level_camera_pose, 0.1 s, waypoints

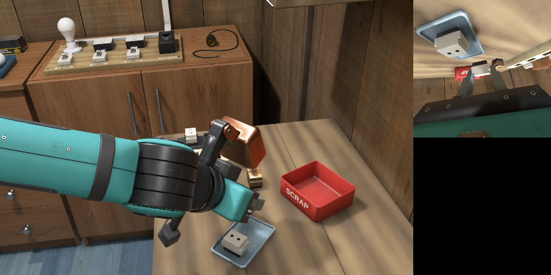R 38 434 475, 50 67 55, -74 0 67, 36. Camera 1290, -3 55 84, 100 6 0
R509608369550567555426500567036

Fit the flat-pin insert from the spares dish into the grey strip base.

R508606376553568550432500573025
